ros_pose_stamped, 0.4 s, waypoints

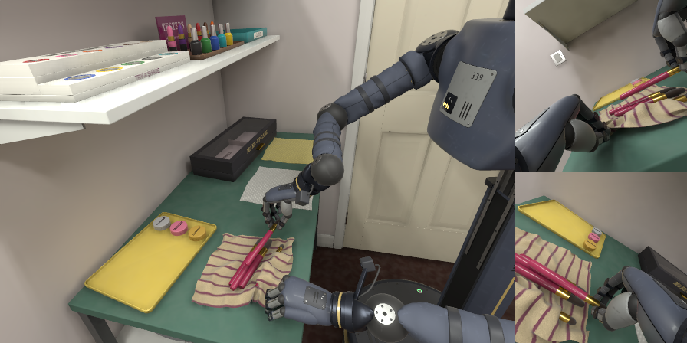R 537 48 524, 12 1 -99, 90 -43 10, 7, tips 15 35 124, 21 57 126, 4 57 125, -13 52 121, -28 53 109. L 539 250 487, 58 -31 -75, -77 11 -63, 0, tips 14 -41 125, 21 -46 124, 4 -48 126, -13 -47 122, -27 -49 109. Base. Camera 524 623 1021, 8 -86 -50, -100 -6 -6
right_pose: {position: {x: 0.5375, y: 0.0480, z: 0.5235}, orientation: {x: 0.843, y: 0.535, z: 0.052, w: 0.026}}
right_gripper: {position: 0.0072}
right_thumb: {thumb_x: 0.0154, thumb_y: 0.0345, thumb_z: 0.1241}
right_index: {index_x: 0.0209, index_y: 0.0568, index_z: 0.1261}
right_middle: {middle_x: 0.0043, middle_y: 0.0568, middle_z: 0.1251}
right_ring: {ring_x: -0.0127, ring_y: 0.0521, ring_z: 0.1208}
right_little: {little_x: -0.0279, little_y: 0.0532, little_z: 0.1095}
left_pose: {position: {x: 0.5385, y: 0.2504, z: 0.4873}, orientation: {x: -0.585, y: 0.731, z: -0.322, w: 0.140}}
left_gripper: {position: 0.0000}
left_thumb: {thumb_x: 0.0141, thumb_y: -0.0406, thumb_z: 0.1249}
left_index: {index_x: 0.0214, index_y: -0.0463, index_z: 0.1242}
left_middle: {middle_x: 0.0040, middle_y: -0.0483, middle_z: 0.1264}
left_ring: {ring_x: -0.0129, ring_y: -0.0472, ring_z: 0.1216}
left_little: {little_x: -0.0271, little_y: -0.0492, little_z: 0.1094}
base: {forward: 0.0000, left: 0.0000, turn_left: 0.000}

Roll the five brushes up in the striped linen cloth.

right_pose: {position: {x: 0.5649, y: 0.0748, z: 0.5176}, orientation: {x: 0.829, y: 0.554, z: 0.073, w: 0.015}}
right_gripper: {position: 0.0000}
right_thumb: {thumb_x: 0.0145, thumb_y: 0.0556, thumb_z: 0.1161}
right_index: {index_x: 0.0200, index_y: 0.0424, index_z: 0.1205}
right_middle: {middle_x: 0.0042, middle_y: 0.0523, middle_z: 0.1232}
right_ring: {ring_x: -0.0121, ring_y: 0.0485, ring_z: 0.1192}
right_little: {little_x: -0.0278, little_y: 0.0531, little_z: 0.1095}
left_thumb: {thumb_x: 0.0178, thumb_y: -0.0664, thumb_z: 0.1136}
left_index: {index_x: 0.0192, index_y: -0.0344, index_z: 0.1186}
left_middle: {middle_x: 0.0048, middle_y: -0.0401, middle_z: 0.1220}
left_little: {little_x: -0.0271, little_y: -0.0496, little_z: 0.1094}
base: {forward: 0.0000, left: 0.0001, turn_left: 0.000}
